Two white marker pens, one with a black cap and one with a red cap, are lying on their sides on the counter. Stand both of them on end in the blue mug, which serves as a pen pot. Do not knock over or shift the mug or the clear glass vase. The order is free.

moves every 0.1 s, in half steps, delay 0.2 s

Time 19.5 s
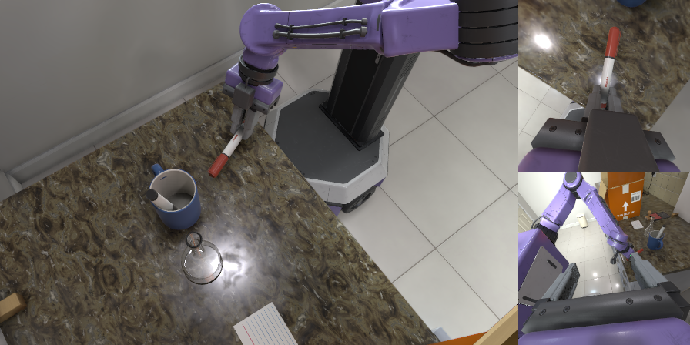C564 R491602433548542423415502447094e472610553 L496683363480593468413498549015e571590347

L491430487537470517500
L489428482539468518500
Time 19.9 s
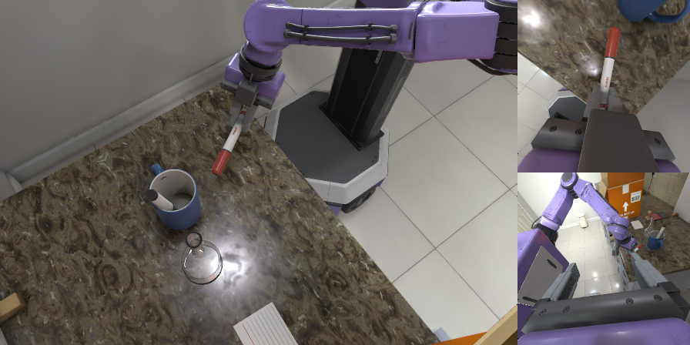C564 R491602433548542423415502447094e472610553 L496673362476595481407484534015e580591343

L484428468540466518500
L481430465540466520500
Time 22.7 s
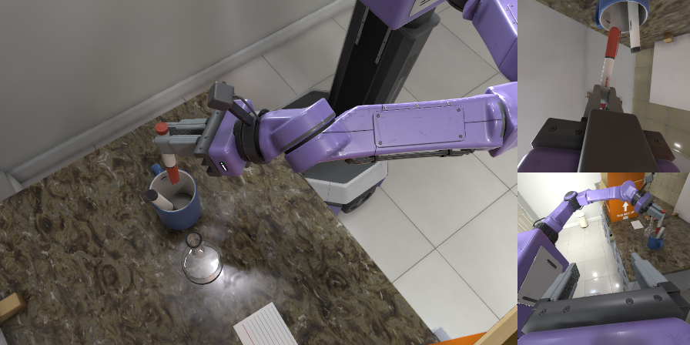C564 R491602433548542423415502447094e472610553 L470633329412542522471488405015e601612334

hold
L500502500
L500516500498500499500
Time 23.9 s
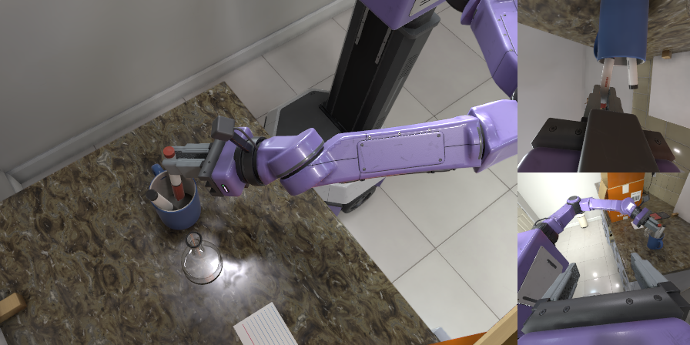C564 R491602433548542423415502447094e472610553 L470652329412542522471487405015e600619333

L500522500
hold
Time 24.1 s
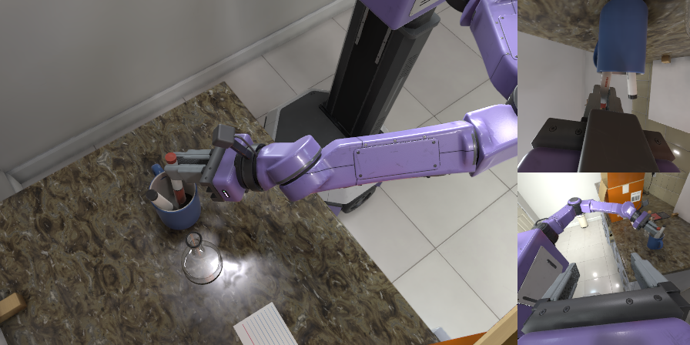C564 R491602433548542423415502447094e472610553 L470656329412542521471487405015e600621333

hold
hold
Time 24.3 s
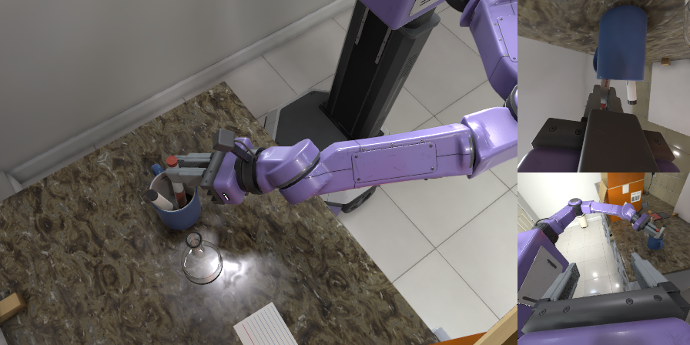C564 R491602433548542423415502447094e472610553 L470658329412542521471487405015e600622333

hold
L500500500500500500526
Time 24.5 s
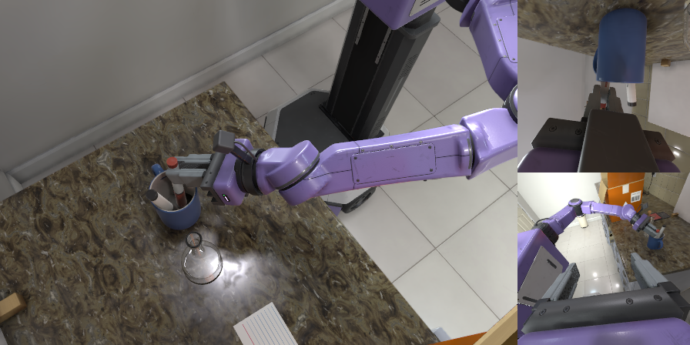C564 R491602433548542423415502447094e472610553 L470658329412542521471487405015e600622333

hold
hold
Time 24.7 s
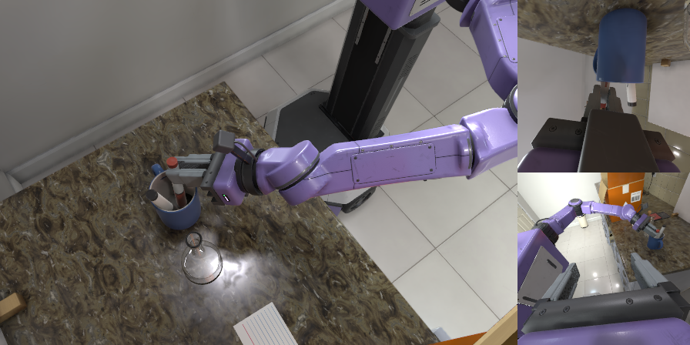C564 R491602433548542423415502447094e472610553 L470658329412542521471487405017e600622333

hold
L509494498
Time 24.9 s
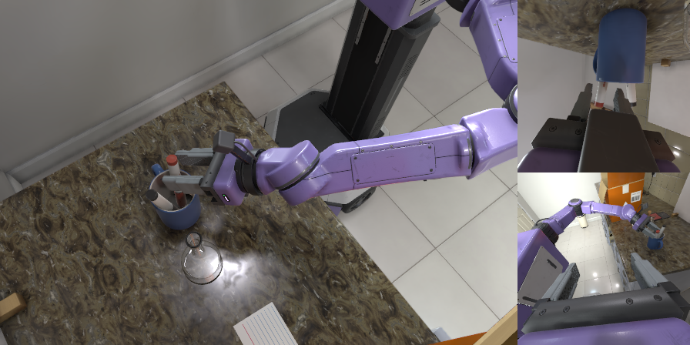C564 R491602433548542423415502447094e472610553 L470658329412542521471487405041e600622333

L525486495
L550472488
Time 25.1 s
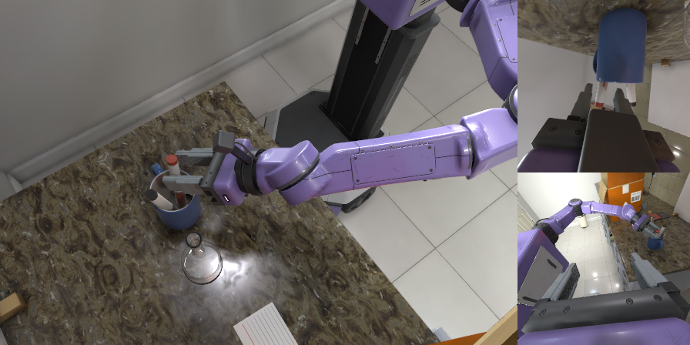C564 R491602433548542423415502447094e472610553 L470658329412542521471487405041e600622333

L578454482
L597436477
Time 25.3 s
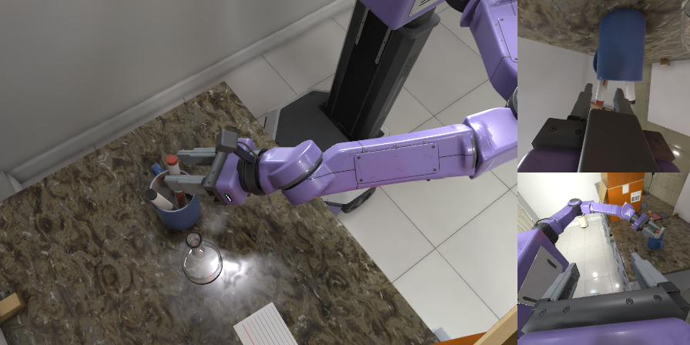C564 R491602433548542423415502447094e472610553 L471657329412542521471487405041e601622333

L605424475
L596424478
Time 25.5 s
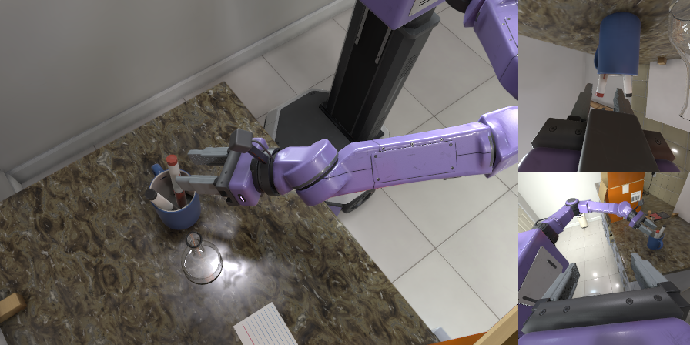C564 R491602433549542423415502447094e472610553 L477654327412542521471487405041e606622333

L576436483
L551454488
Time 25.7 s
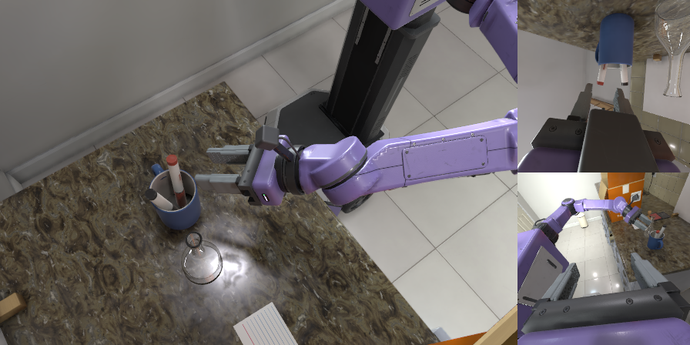C564 R491602433549542423415502447094e472610553 L485648325412542521471487405041e613621335

hold
L513488498
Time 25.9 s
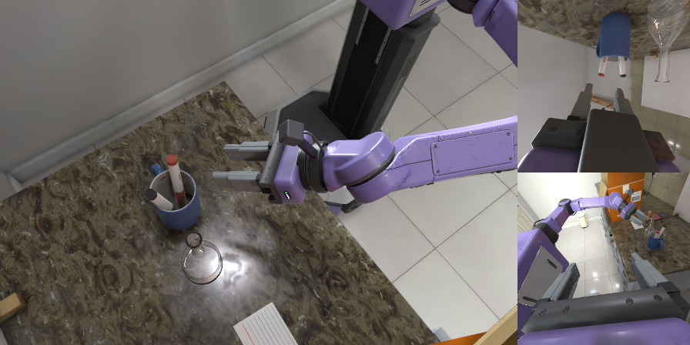C564 R491602433548542423415502447094e472610553 L492643324412542521471487405041e619621336

hold
hold
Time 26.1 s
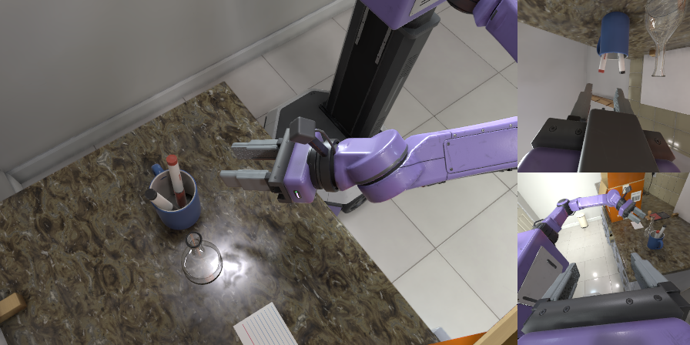C564 R491602433548542423415502447094e472610553 L494641323412542521471487405041e622621337

hold
hold
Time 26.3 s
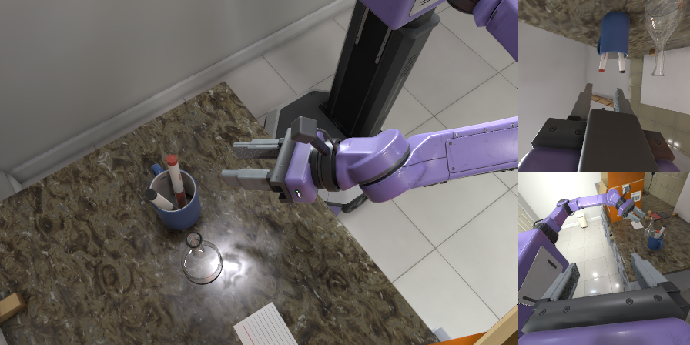C564 R491602433548542423415502447094e472610553 L494641323412542521471487405041e622621337

hold
hold
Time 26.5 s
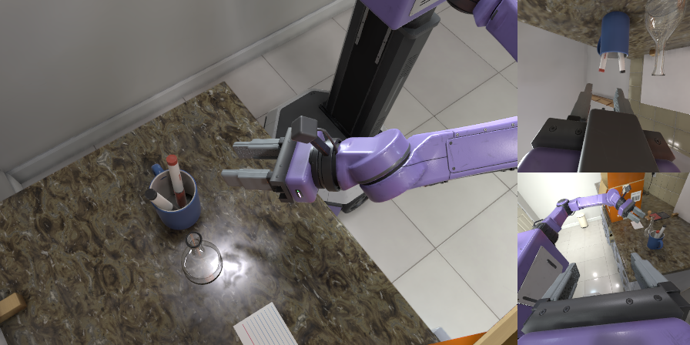C564 R491602433548542423415502447094e472610553 L494641323412542521471487405041e622621337

hold
hold
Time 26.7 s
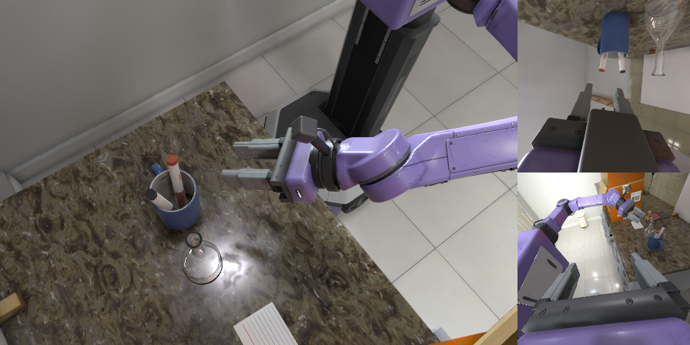C564 R491602433548542423415502447094e472610553 L494641323412542521471487405041e622621338

hold
hold
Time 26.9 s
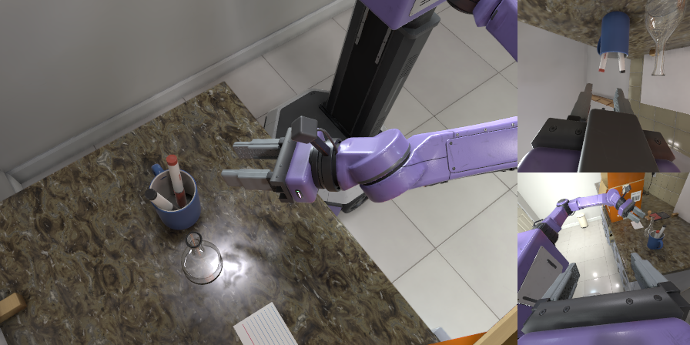C564 R491602433548542423415502447094e472610553 L494641323412542521471487405041e622621338

done
